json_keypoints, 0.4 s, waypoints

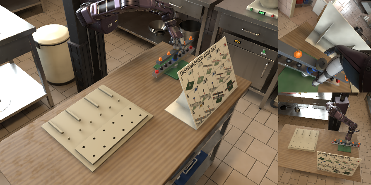R 535 40 158, 0 0 -100, 92 -39 0, 81, tips 12 -10 103, 20 89 104, 6 90 105, -8 34 56, -18 33 50. Base. Camera 958 -1120 913, -36 64 -68, 86 51 1
{"arm": {"points": [534.6, 40.7, 278.4, 488.6, 59.9, 158.2, 581.2, 20.8, 158.6], "thumb": [12.2, -10.1, 103.3], "index": [19.9, 88.9, 104.3], "middle": [5.7, 90.4, 105.3], "ring": [-8.0, 33.6, 55.5], "little": [-18.1, 32.7, 49.9]}, "base": [0.0, 0.0, 0.000]}

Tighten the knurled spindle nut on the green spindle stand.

{"arm": {"points": [536.2, 41.9, 278.9, 500.1, 54.1, 158.9, 572.2, 29.7, 158.9], "thumb": [12.2, 5.8, 104.3], "index": [19.9, 72.7, 105.7], "middle": [5.5, 75.0, 105.3], "ring": [-8.1, 33.6, 55.6], "little": [-18.1, 32.9, 49.5]}, "base": [0.2, -0.2, 0.000]}
